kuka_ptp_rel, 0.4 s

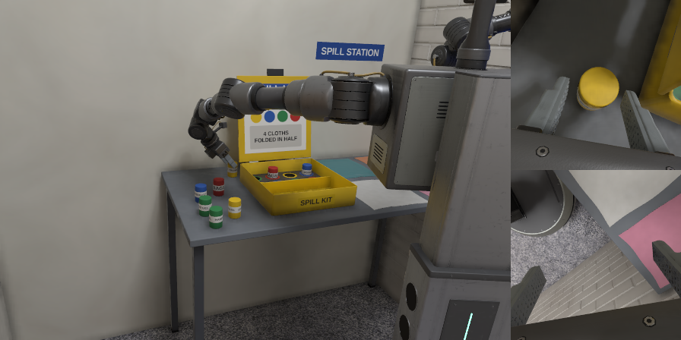R joints 132 17 -109 122 -63 31 111, 410 -109 1102, 0 0 -100, 100 -8 0, 110. L joints 83 55 -119 37 -35 59 44, 603 586 860, 36 -53 -77, -83 -56 0, 54. Torso joints 724. Base. Camera -846 469 1340, 94 1 -33, 2 -100 4

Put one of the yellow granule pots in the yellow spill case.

L: PTP_REL {A1 -1.87, A2 -1.12, A3 1.15, A4 -1.05, A5 1.03, A6 -0.35, A7 0.53}
